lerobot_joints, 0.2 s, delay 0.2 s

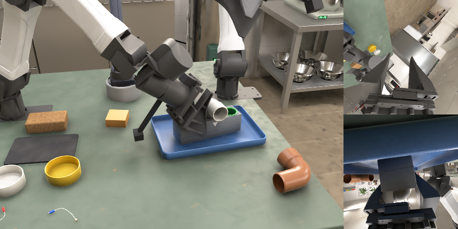R joints 59 26 106 3 59 -29, 253 162 31, -13 78 -61, -98 -19 -3, 50. L joints 5 -29 106 51 55 -93, 358 212 307, 60 -63 -50, 58 -9 81, 51. Camera 899 -20 478, -84 15 -53, 18 98 0
{"right_j1.pos": 59.4, "right_j2.pos": 26.4, "right_j3.pos": 105.7, "right_j4.pos": 3.0, "right_j5.pos": 59.1, "right_j6.pos": -29.2, "right_grip.pos": 66, "left_j1.pos": 4.8, "left_j2.pos": -29.5, "left_j3.pos": 105.8, "left_j4.pos": 51.3, "left_j5.pos": 54.7, "left_j6.pos": -92.8, "left_grip.pos": 68}

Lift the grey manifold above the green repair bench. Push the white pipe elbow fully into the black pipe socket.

{"right_j1.pos": 59.4, "right_j2.pos": 26.5, "right_j3.pos": 105.8, "right_j4.pos": 2.2, "right_j5.pos": 59.0, "right_j6.pos": -29.3, "right_grip.pos": 92, "left_j1.pos": 4.8, "left_j2.pos": -29.5, "left_j3.pos": 105.8, "left_j4.pos": 51.3, "left_j5.pos": 54.7, "left_j6.pos": -92.8, "left_grip.pos": 68}
